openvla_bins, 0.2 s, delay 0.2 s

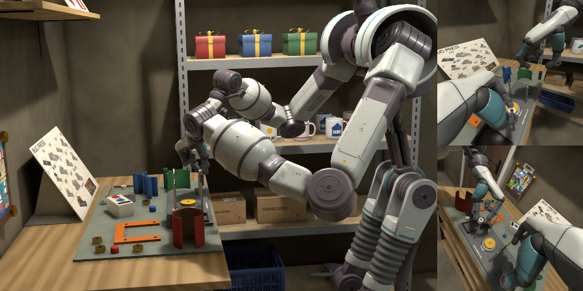R -51 -1 1888, 3 98 22, -86 13 -49, 30, tips 24 23 135, 24 93 137, 8 54 93. L -63 76 1738, 30 80 52, 77 12 -63, 5, tips 22 -37 154, 24 -72 156, 8 -54 84. Base. Camera 623, -3 -98 -22

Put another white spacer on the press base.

128 128 128 128 128 128 64 128 128 128 128 128 128 128 128 128 126 131 129 128 128 128 0 128 128 128 128 128 128 128 128 128 128 128 128
